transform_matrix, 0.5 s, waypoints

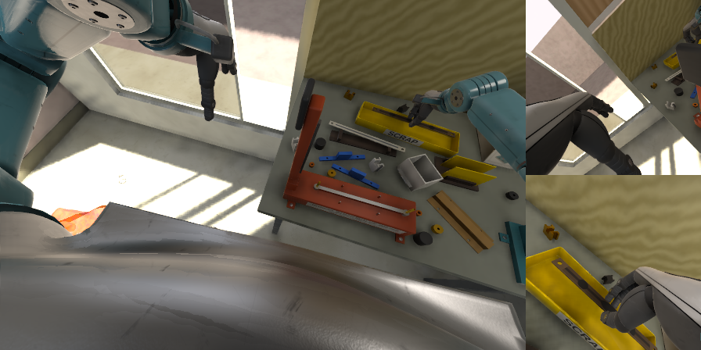R 661 -358 859, -2 -1 -100, 98 -22 -2, 15, tips 15 32 124, 23 62 126, 6 61 125. L 388 158 1107, 0 0 -100, -100 0 0, 96, tips 15 12 123, 21 -106 124, 4 -106 125. Base. Camera 121 15 1360, 42 10 -90, 24 -97 0
right matrix: 0.220 0.975 -0.020 0.661 0.975 -0.220 -0.011 -0.358 -0.015 -0.017 -1.000 0.859; gripper: 0.015; thumb: 0.015 0.032 0.124; index: 0.023 0.062 0.126; middle: 0.006 0.061 0.125
left matrix: 0.000 -1.000 0.000 0.388 -1.000 0.000 0.000 0.158 0.000 0.000 -1.000 1.107; gripper: 0.096; thumb: 0.015 0.012 0.123; index: 0.021 -0.106 0.124; middle: 0.004 -0.106 0.125
base: 0.000 0.000 0.000

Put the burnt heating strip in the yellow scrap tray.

right matrix: 0.229 0.973 -0.013 0.664 0.973 -0.229 -0.014 -0.359 -0.016 -0.009 -1.000 0.856; gripper: 0.000; thumb: 0.015 0.035 0.123; index: 0.024 0.060 0.125; middle: 0.006 0.058 0.125
left matrix: 0.000 -1.000 0.000 0.387 -1.000 0.000 0.000 0.158 0.000 0.000 -1.000 1.107
